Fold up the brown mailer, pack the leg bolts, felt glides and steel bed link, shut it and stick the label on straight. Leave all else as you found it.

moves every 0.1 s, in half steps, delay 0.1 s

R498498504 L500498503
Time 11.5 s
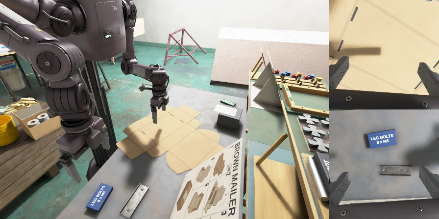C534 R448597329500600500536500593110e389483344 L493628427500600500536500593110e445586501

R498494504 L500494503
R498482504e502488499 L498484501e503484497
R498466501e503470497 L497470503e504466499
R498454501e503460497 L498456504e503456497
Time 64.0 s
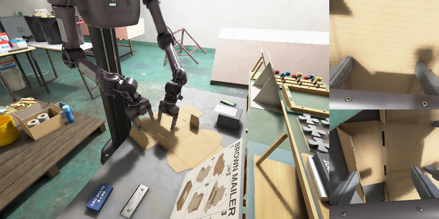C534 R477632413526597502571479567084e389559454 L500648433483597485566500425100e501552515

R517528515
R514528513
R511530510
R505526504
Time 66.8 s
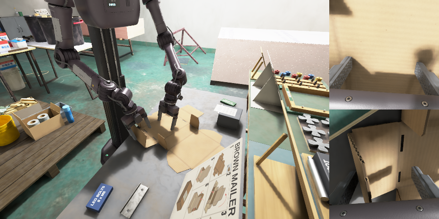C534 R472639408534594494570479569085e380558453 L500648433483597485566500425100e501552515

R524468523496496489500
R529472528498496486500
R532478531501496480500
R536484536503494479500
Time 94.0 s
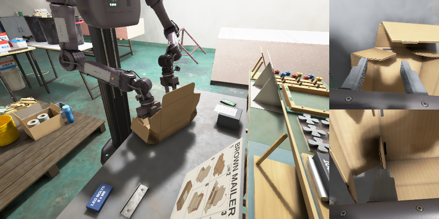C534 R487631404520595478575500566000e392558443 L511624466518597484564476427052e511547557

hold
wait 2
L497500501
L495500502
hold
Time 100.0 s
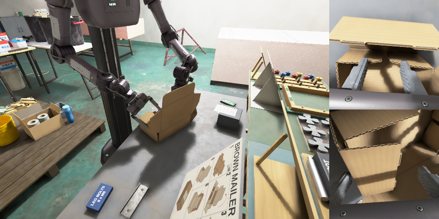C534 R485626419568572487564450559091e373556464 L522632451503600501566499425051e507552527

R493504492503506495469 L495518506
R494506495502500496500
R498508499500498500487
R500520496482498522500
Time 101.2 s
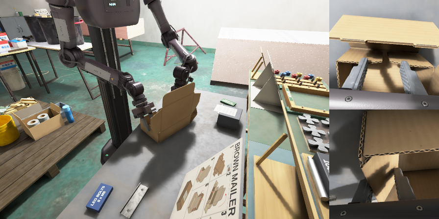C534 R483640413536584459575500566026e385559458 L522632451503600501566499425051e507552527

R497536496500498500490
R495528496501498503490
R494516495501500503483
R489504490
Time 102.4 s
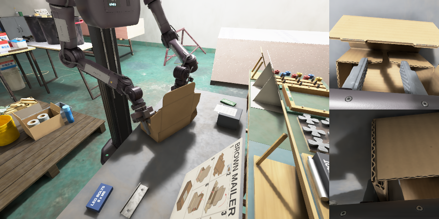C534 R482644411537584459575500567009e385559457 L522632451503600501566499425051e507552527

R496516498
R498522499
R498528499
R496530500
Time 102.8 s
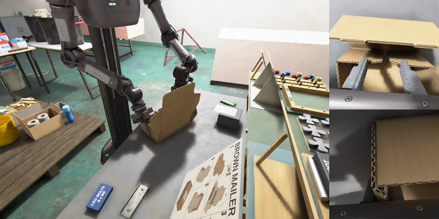C534 R482645411537583458575500566009e386559457 L522632451503600501566499425051e507551527

R496536500
R498538499
R496538498
hold
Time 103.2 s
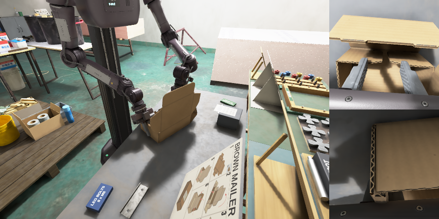C534 R481646411536584460575500566009e387559457 L522632451503600501566499425051e507551527

R498536499
hold
R499534497
hold
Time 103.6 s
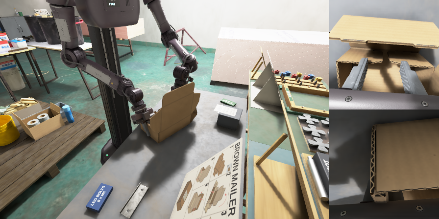C534 R481646411535585460575500566009e387559457 L522632451503600501566499425051e507551527

hold
R499522497 L499496506500500500505
R499512497 L501474507495500496535
R499510497 L499456511484498483500
L489452522472496475540
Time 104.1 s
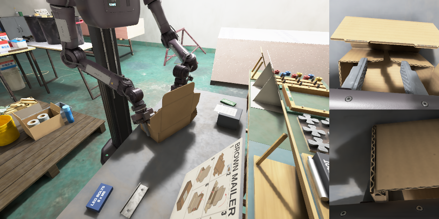C534 R481646411535585461575500566009e386559458 L523629452506600498566494425055e507552534

L482462522471492481535
L486476515478484491529
L496484507479472501500
R499510497 L500486504479460507504
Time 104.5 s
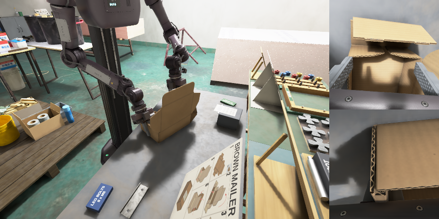C534 R481646411535585461575500566009e387559457 L520621456519596481571473435106e510549551

L501490507476450513500
L501492507473442518500
L506494505472434524500
L507496504475430528500
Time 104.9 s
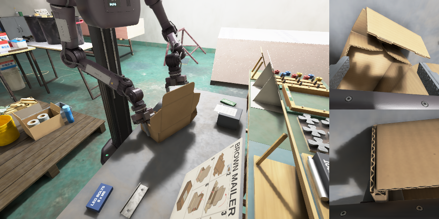C534 R481646411535585461575500567009e386559457 L521619457518594470593474475109e504549560

L508498502478436527500
L508498502480442523500
L506500501480446522500
L506500501480448522500
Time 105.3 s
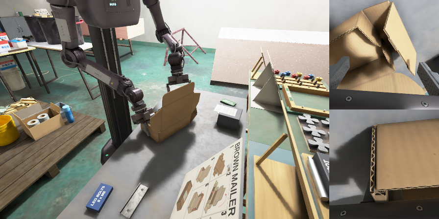C534 R481646411535585461575500567009e387559457 L523618458515591462597494525109e493552564

L508498502480448522500
L508498502481450520500
L504498500488470512500
L500498500496490505500
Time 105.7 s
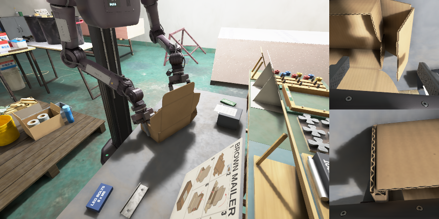C534 R481646411535585461575500567009e387559457 L525618458517588455580515558109e483553564

hold
hold
hold
L498500499
L499500497
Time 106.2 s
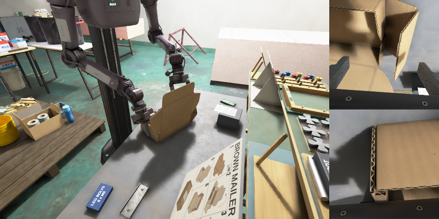C534 R481646411535585461575500567009e387559457 L525618458517588455579516559109e483553564

hold
hold
hold
L505532498496504507500
L511562496490508515500
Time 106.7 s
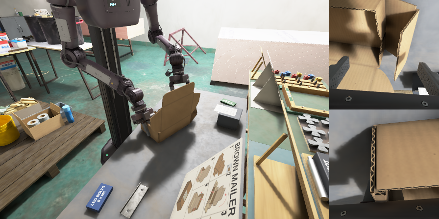C534 R481646411535585461575500567009e387559457 L525619458516587454579517559109e483554563

L503570495489510519500
L493562492491508518500
L484536488495506511500
L478508482496504505500
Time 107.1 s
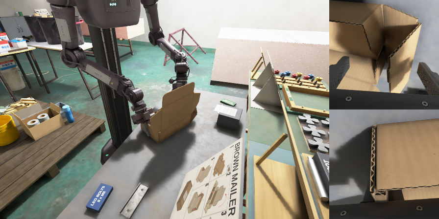C534 R481646411535585461575500567009e386559457 L525634457501585448579531552109e485556557

L475492483495502502500
L471486481495502502500
L474484480493502501500
L473482478492504503500
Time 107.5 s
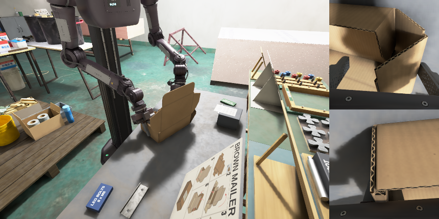C534 R481646411535585461575500566009e387559457 L520632453499583444580534550109e483556557

L473482478492504503500
L473484478493504501500
L470486479492502498500
L470486479490500497488
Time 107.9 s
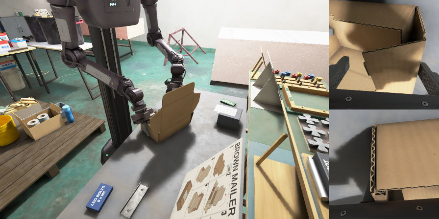C534 R481646411535585461575500566009e387559457 L515628448497580440581537546109e481556557

L488490488489488504500
L511494496488474512475
L518496500486468515500
L514496498487472514475
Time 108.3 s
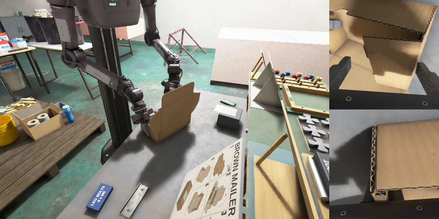C534 R481646411535585461575500567009e386559457 L515627446502574433572545552090e475556557

L507498499491482509500
L500502500495494506487
L501506503496500505500
L497508501500502500489
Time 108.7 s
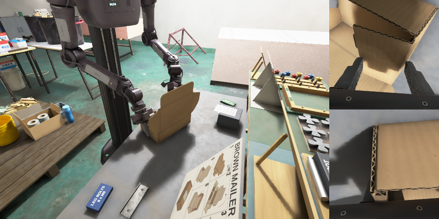C534 R481646411536585461575499566009e386559457 L518627448507571430564551558061e473556557

L500520500519502480500
L499528493539502461494
L502532492547502454500
L499532493541502458492
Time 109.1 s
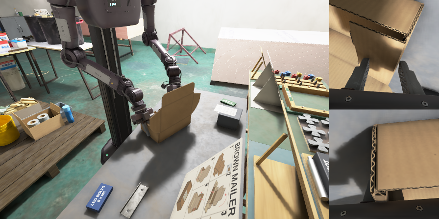C534 R481646411535585460575500566009e387559457 L520631448521580444572526565046e475557555

L505534498528500471500
L505534498516500486492
L507534499
L504536500501502498493
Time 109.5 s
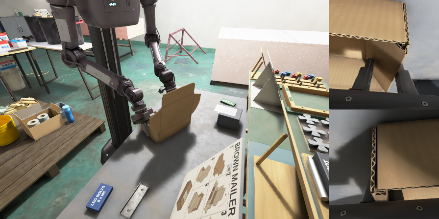C534 R481646411534585460576500565009e387559457 L522638447537584460574500567032e478558549

L504534502500502500500
L501536503502500501487
L503530504
L499522502502500501491
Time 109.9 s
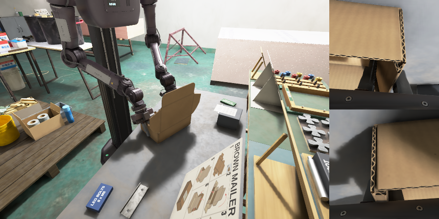C534 R481646411534585460576500565009e387559457 L524642448537583458575500567018e479558548

L500514504
L500510504503500499495
L500508504
hold
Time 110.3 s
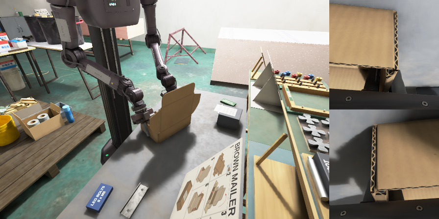C534 R481646411534585460576500565009e387559457 L524643448536583458575500566010e479558548

L499506502
hold
L499506502
hold
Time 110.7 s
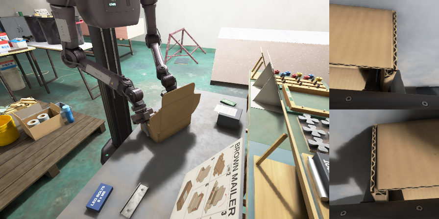C534 R481646411534585460576500566009e387559457 L524643449536583458575500566009e479558548

hold
L499514502
L499522502
L499530502502498501500
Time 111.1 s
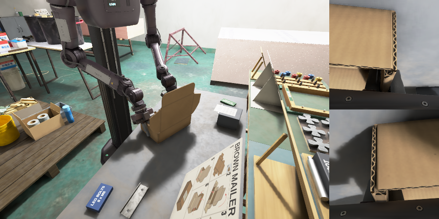C534 R481646411534585460576500566009e387559457 L524644449537583458575500566009e479558548

L498534504
L498536504
L498540504
L498542504
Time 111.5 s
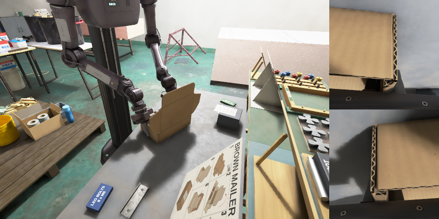C534 R481646411535585460576500566009e387559457 L524645448537583458575500566010e480558546

L498544504
hold
hold
hold
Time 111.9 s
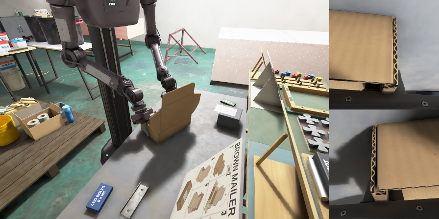C534 R481646411535585460575500566009e387559457 L524646449536584459575500566010e480558546

hold
R502508501497496496505 L499534502499498497505
R502506501497496496512 L499526502499498497512
R504504502 L499520502
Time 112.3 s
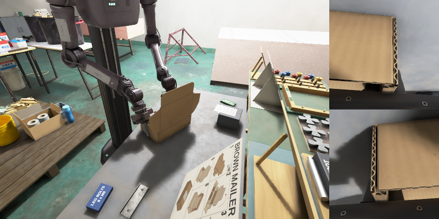C534 R481646411535585460575500566009e387559457 L524646449535584460575500566010e480559546

R504502502495496497519 L499514502497498496519
R503500499 L499508502
R499496502 L498498504
R489472513e471496499 L488476514
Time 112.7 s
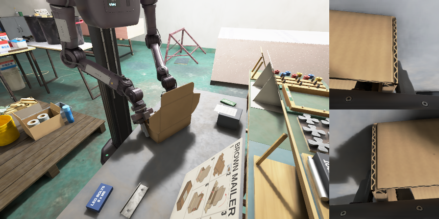C534 R481646411536584460574500567028e386559457 L524646449535584460575500566029e479559547

R479448525 L476452526e494490548
R471436532 L470436534
R470434534 L471434537
R471436532 L473436533500500500500
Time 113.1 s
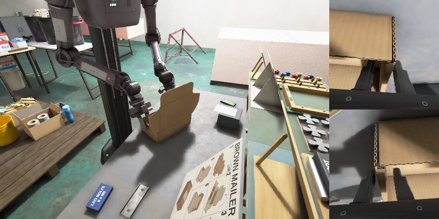C534 R477635416536584459574500567028e375557459 L519635454537584459575500567029e477556559

R475444528 L476444526
R486466515 L486466515
R496490505
R498500499
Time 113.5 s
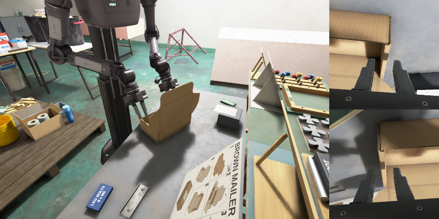C534 R473625421536584459574500567028e370555460 L515625459536584459575500567029e476554565

hold
hold
hold
L498500504
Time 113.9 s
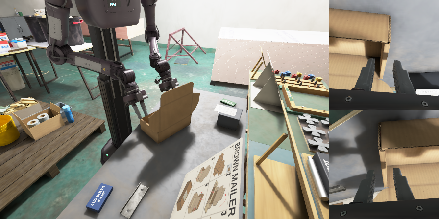C534 R473625421536584459574501567028e370555460 L515625459537584459574500567029e476554565

L499500506
R497500501
hold
hold
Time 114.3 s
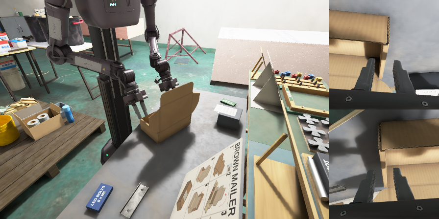C534 R472625421536584459574501567028e370555460 L515625459537584459574500567029e476553565

R499500502
R489490477503506499540 L488482510
R474472434503516499540 L471452528
R463458404504524500540 L460430541
R458454395504528500540 L456424543
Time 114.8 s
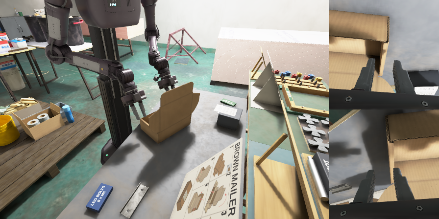C534 R469621411533584458579499561032e368554459 L511618463536584459574500567029e476550572

R459456393504532500534 L456424543
R462456392505536503500 L456426543
R463454393505540503500 L467444535
R463454395506544501500 L485474517
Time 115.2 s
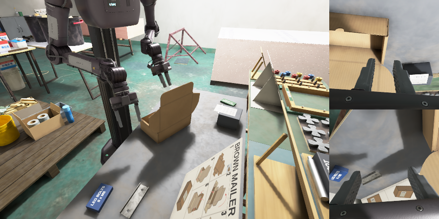C534 R460611387521586454592498538073e373556456 L502602473536584459575500567029e476545580

R464454397508548502500
R464454396509552504500
R471464419505542503500
R486480464502522501500 L499500502
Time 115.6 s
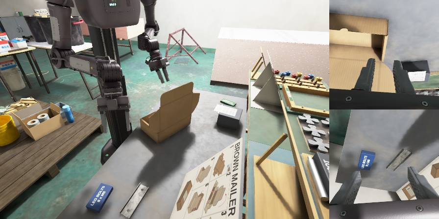C534 R453601364503589455600498502073e383557441 L501600473536584459574500567029e476545580

hold
hold
R498498504
hold
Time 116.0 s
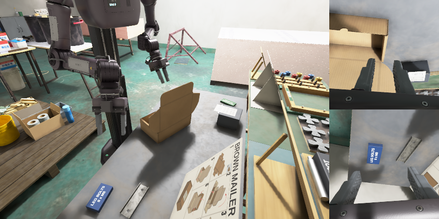C534 R452600362500590456600498497073e383556440 L501600474537584459574500567029e476544581

hold
R501502498 L504500497
hold
L499498502
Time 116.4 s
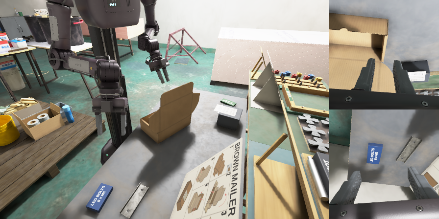C534 R452600361500590456600499497073e383556440 L502601473537584459574500567029e476545580

hold
R499498502
hold
R499506502e499508497 L500506500e505508498
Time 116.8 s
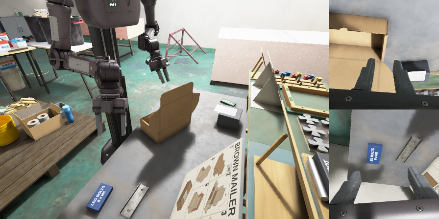C534 R452600361500590456600499497073e383556440 L501600473537584459574500567029e476545580

R499518502e498520499 L500518500e505522498
R499530502e500534500 L499532502e501534498
R499540502e504540502 L499542502e500540500
R499550502e505544504 L499552502e500540500
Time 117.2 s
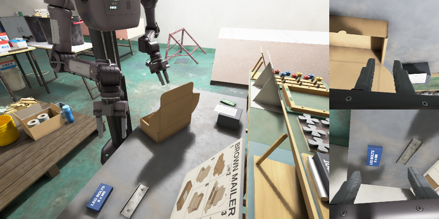C534 R452606361500590456600499497073e383563440 L502606473537584459574500567029e477551580

R499550502e505542504 L499550502e500540500
R499542502e504540502 L499542502e500540500
R499534502e501538498 L499534502e500540500
R499534502e501540498 L499534502e500540500
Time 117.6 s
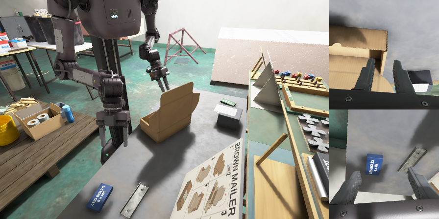C534 R452616361500590456600499497073e384572440 L502617473537584459574500567029e477560580

R499538502e501540498 L497538501e500542500
R499540502e502540501 L499540502e500542500
R499538502e501540498 L499538502e500540500
R499538502e500540500 L499538502e500540500
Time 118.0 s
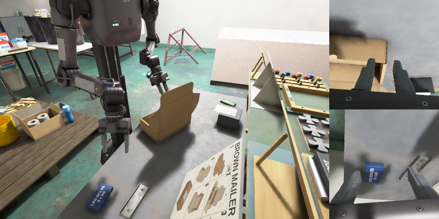C534 R452625361500590456600499497073e384581440 L502625473537584459574500567029e477569580

R499538502e502540501 L497538501e500540500
R499538502e503540499 L499538502e501540498
R499530502e500538496 L499532502e501540498
R499518502e497532492 L499518502e501534498
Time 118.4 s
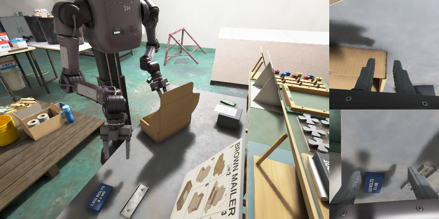C534 R452634361500590456600499497073e383590440 L502634473537584460574500567029e477578580

Re498514495
L499500502
hold
hold
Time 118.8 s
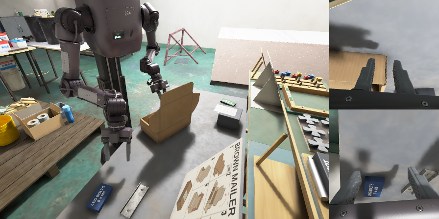C534 R452635361500590456600499497073e383591439 L501635473537584459575500567029e477580580

hold
R488488465502512501500
R475478428504524500500
R472488413506528501500
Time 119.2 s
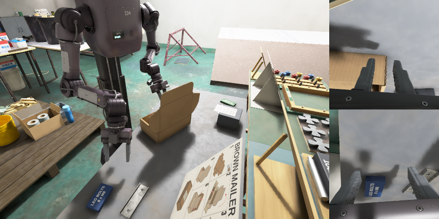C534 R450633356497590456600499491073e387591435 L501635473537584459574500567029e477580580

R472506417506526501500
R474528425502520501500
R480546441500512500500
R488534470
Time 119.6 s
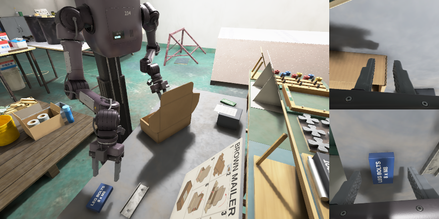C534 R444637338489591461596500473073e398589429 L502635473537584460574500567029e477580580

R496510494
hold
hold
R499500502500500500500
